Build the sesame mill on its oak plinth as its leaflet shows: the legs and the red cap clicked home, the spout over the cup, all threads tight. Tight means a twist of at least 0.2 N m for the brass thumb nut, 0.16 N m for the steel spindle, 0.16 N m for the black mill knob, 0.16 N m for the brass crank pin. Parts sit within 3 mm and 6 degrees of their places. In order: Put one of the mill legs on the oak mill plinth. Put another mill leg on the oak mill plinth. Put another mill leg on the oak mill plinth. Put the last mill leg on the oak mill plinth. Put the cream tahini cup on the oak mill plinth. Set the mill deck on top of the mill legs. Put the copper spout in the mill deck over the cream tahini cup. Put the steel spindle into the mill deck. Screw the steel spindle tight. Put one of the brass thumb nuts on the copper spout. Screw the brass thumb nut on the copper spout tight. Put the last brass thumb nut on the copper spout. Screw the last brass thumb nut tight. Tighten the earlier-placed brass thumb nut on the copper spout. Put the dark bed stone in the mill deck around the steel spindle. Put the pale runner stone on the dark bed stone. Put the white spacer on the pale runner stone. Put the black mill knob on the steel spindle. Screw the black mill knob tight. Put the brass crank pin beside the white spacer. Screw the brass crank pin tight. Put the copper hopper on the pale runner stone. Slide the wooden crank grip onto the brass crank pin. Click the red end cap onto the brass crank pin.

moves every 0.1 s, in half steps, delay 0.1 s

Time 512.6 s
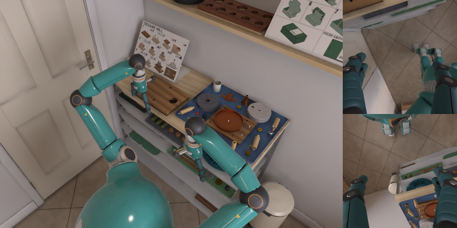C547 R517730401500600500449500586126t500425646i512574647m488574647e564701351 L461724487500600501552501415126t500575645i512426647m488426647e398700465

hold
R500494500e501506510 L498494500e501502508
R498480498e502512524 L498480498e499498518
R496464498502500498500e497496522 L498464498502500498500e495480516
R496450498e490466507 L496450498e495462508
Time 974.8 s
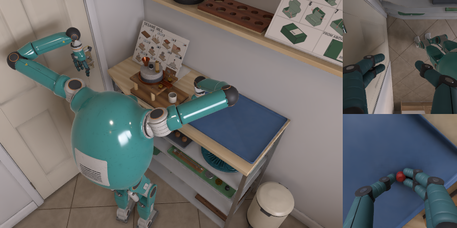C547 R537791534500600500400500509012t500485646i512514647m488514647e561699471 L370736564500600499571500430060t500539645i512463646m488462646e307692526

Rt500504498i500497499m500497499
Rt500508496i500495497m500495497
Rt500510496i500493497m500493497
hold
R500494500
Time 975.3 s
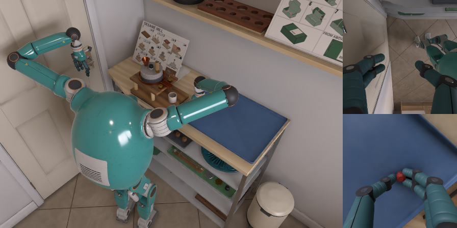C547 R537791534500600500400500509009t500486645i512513646m488512646e561699471 L370736564500600499571500430060t500539645i512463646m488462646e307692526

R500480500
R492458506e494476496
R481436515
R466422526500498500500
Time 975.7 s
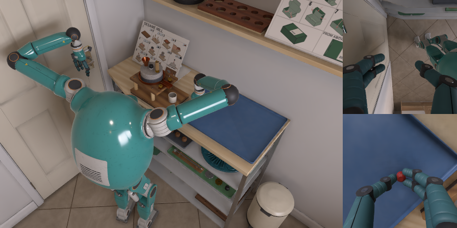C547 R536785534500600500400500509009t500486645i512513646m488512646e560697470 L370736564500600500571500430060t500539645i512463646m488462646e307692526

R448420539
R437418548498496500500
R433418550
R431418550500496500500
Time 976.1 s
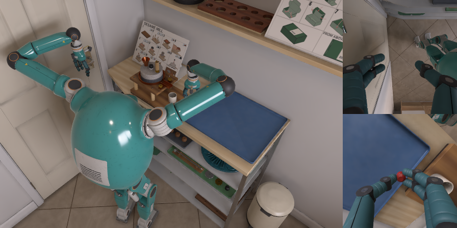C547 R525768543500600500400500507009t500486645i512513646m488512646e556690476 L370736564499600499571500430060t500539645i512463646m488462646e307692526

R431418552e455462553
R431420552500496500500e449460553
R431420552500496500500
R431418550500496500500
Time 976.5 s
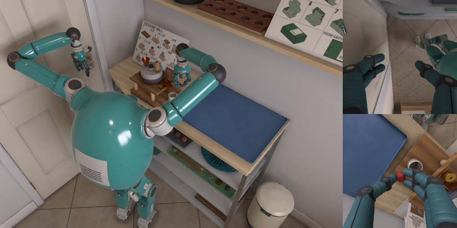C547 R510750554501600500400501505009t500486645i512513646m488512646e546682488 L370736564499600499571500430060t500539645i512463646m488462646e307692526

R431418550
R431420550500496500500
R431420552
R431422552502496500500
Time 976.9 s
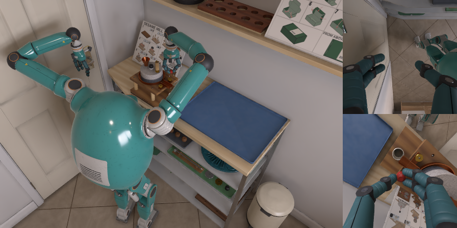C547 R495732565501600500400501502009t500486645i512513646m488512646e533676499 L370736564499600500571500430060t500539645i512463646m488462646e307692526

R429426553502496500500
R433446550500496500500
R441478544
R458506533500498500500
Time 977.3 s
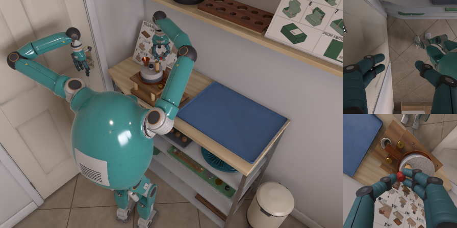C547 R480719576501600500400501499009t500486645i512513646m488512646e515673509 L369736564499600500571500430060t500539645i512463646m488462646e307692526

R477520517
R492518506
R500510502502500500500
hold
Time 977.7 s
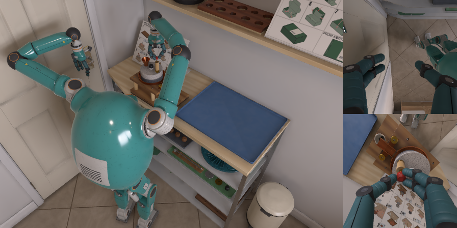C547 R476722580501600500400501499009t500486645i512513646m488512646e508675513 L370736564500600499571500430060t500539645i512463646m488462646e307692526

hold
hold
R500502500
R500504498
R500508498
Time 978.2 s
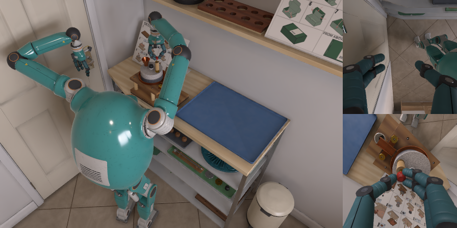C547 R476722580501600501400501499009t500486645i512513646m488512646e509675513 L370736564500600499571500430060t500539645i512463646m488462646e307692526

R500510498500500498500
R500510500
R498510500
R498510500
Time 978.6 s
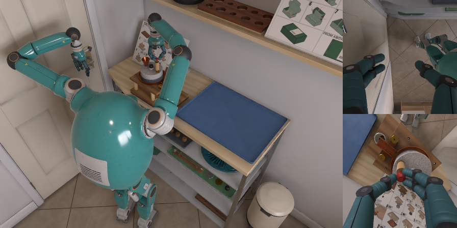C547 R476724579502600501400502499009t500486645i512513646m488512646e509675513 L370736564500600499571500430060t500539645i512463646m488462646e307692526

R500510500
R502510500
R500510500
R500506500
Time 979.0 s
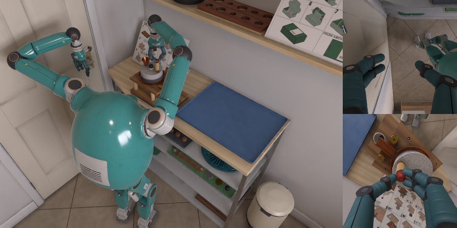C547 R476726579502600500400502499009t500486645i512513646m488512646e510676513 L370736564500600499571500430060t500539645i512463646m488462646e307692526

hold
hold
R500506500t500513494i500489496m500489496
R500510500t500520490i500484493m500484493
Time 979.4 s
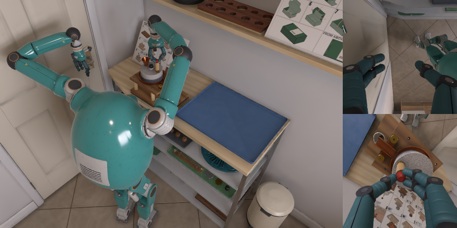C547 R476727579502600501400502499009t500487645i512513646m488512646e510676513 L370736564500600499571500430060t500539645i512463646m488462646e307692526

R500512500
R500512500
R500512500
R500512500
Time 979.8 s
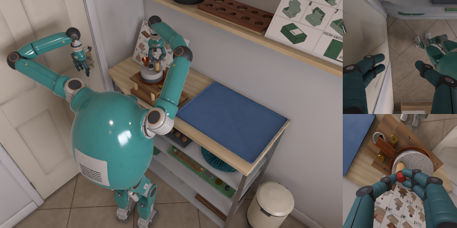C547 R476728579501600501400502499006t500488645i512512646m488510645e510677513 L370736564500600499571500430060t500539645i512463646m488462646e307692526

R500514500
hold
R500514500
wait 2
Rt500510496i500493498m500493498
R500512500t500501500i500499500m500499500
R500510500t500498500i500501500m500501500
R500506500t500498500i500503500m500503500
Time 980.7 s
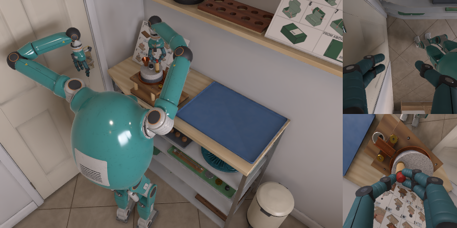C547 R476728579501600501400501499008t500486645i512512645m488511645e511677513 L369736564500600499571500430060t500539645i512463646m488462646e307692526

R502494500t500497499i500504500m500504500
R504478498t500493500i500510501m500510501
R508454494t500487500i500517501m500517501
R515440483m500516501
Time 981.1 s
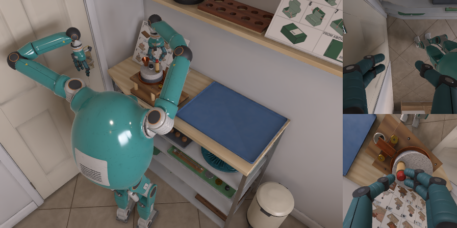C547 R476725579502600500400502499020t500481645i512518646m488517646e510676513 L370736564500600500571500430060t500539645i512463646m488462646e307692526

R536452462i500508501m500509501
R556470442m500502500
R572486427i500499500m500499500
R577494419i500499500
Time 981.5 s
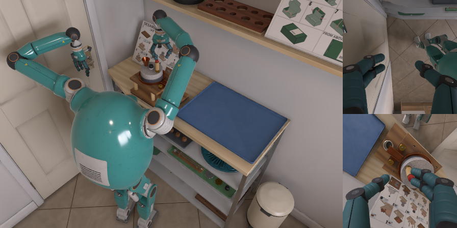C547 R485716570502600501400502499041t500471645i512529647m488529647e517671506 L369736564500600499571500430060t500539645i512463646m488462646e307692526

R579500415
R581500415
R581500417
R579500417
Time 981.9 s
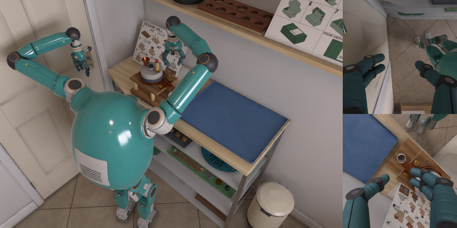C547 R502715551501600501400502499040t500471645i512528647m488528646e536669489 L369736564500600499571500430060t500539645i512463646m488462646e307692526

R579500417
R579500417e550514407
R581500417e542514403
R579498417
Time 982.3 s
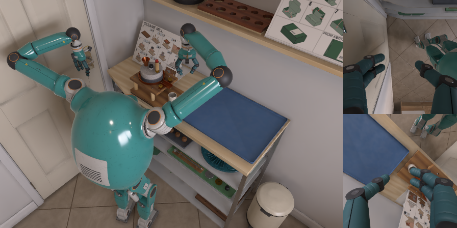C547 R519715533501600501400501499040t500471645i512528647m488528646e549672469 L370736564500600499571500430060t500539645i512463646m488462646e307692526

R575498419
R570500427
R555500444
R536500464
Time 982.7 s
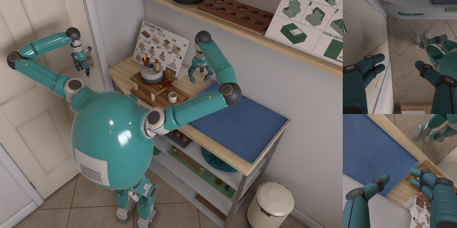C547 R534715517501600501400501499040t500471645i512528647m488528646e555677450 L370736564500600499571500430060t500539645i512463646m488462646e307692526

R515500485
R504500496
hold
hold
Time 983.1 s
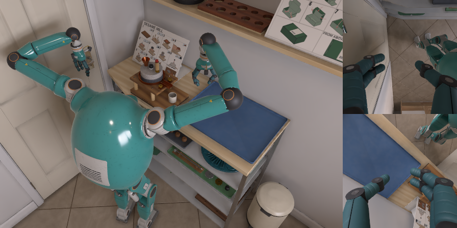C547 R538715514501600500400501499040t500471645i512528647m488528646e556679445 L369736564500600499571500430060t500539645i512463646m488462646e307692526

hold
hold
hold
hold
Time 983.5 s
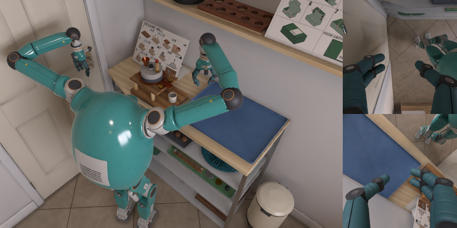C547 R538715514501600500400501499040t500471645i512528647m488528646e556679445 L370736564500600499571500430060t500539645i512463646m488462646e307692526

hold
hold
hold
hold
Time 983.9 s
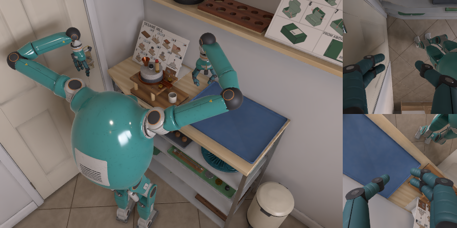C547 R538715514501600500400501499040t500471645i512528647m488528646e556679445 L370736564500600499571500430060t500539645i512463646m488462646e307692526

done
